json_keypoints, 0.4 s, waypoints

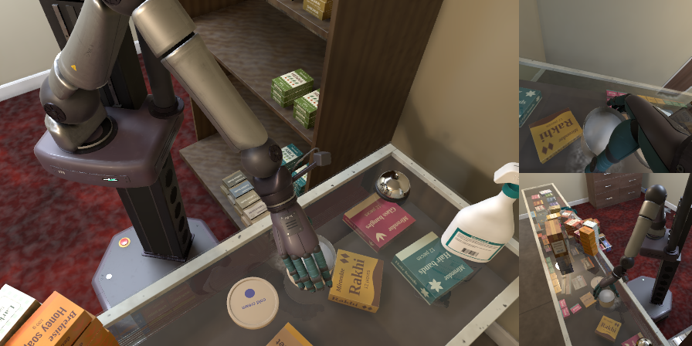R 248 557 59, -8 32 -95, 91 40 5, 96, tips 15 -18 121, 21 111 122, 4 110 124, -13 110 120, -28 106 101. Camera 640 510 760, -64 -11 -76, -17 99 0
{"arm": {"points": [258.3, 519.1, 172.6, 195.3, 533.7, 56.1, 301.4, 580.2, 62.3], "thumb": [15.0, -18.2, 120.6], "index": [21.1, 111.2, 121.9], "middle": [3.8, 110.3, 123.7], "ring": [-12.7, 110.3, 119.9], "little": [-28.2, 106.3, 101.0]}}

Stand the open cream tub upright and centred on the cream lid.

{"arm": {"points": [258.4, 519.1, 172.7, 198.8, 535.2, 56.4, 298.0, 578.7, 62.1], "thumb": [15.1, -12.7, 123.1], "index": [21.0, 99.4, 126.2], "middle": [3.9, 90.3, 125.3], "ring": [-12.7, 90.6, 121.6], "little": [-28.2, 96.3, 106.0]}}
